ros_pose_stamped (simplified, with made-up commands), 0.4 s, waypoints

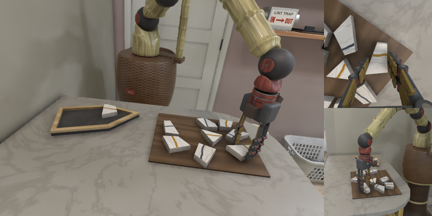R 481 611 48, 0 0 -100, 60 80 0, 49. Base. Camera 1044 516 432, -82 -30 -48, -39 92 9
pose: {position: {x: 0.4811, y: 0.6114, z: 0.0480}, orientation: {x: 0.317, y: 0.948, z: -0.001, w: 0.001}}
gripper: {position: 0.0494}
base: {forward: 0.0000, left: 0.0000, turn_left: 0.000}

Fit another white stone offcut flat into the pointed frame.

pose: {position: {x: 0.4847, y: 0.5796, z: 0.0793}, orientation: {x: 0.277, y: 0.961, z: -0.004, w: -0.003}}
gripper: {position: 0.0433}
base: {forward: 0.0002, left: 0.0001, turn_left: 0.000}
